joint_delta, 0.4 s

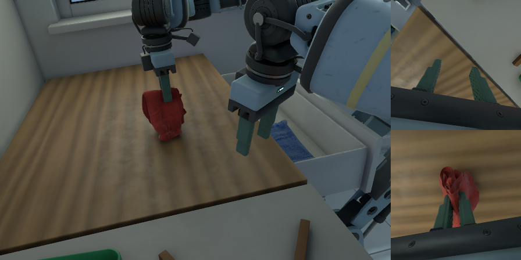R joints 116 15 -79 84 85 -99 63, 543 -38 904, 0 0 -100, -9 100 0, 12. L joints 100 66 -56 127 92 -95 5, 427 273 936, 12 -17 -98, 82 58 0, 50. Torso joints 357. Base. Camera 580 693 1225, -11 -85 -51, -98 19 -10

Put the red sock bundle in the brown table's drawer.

R528494522490523466500494 B500500500
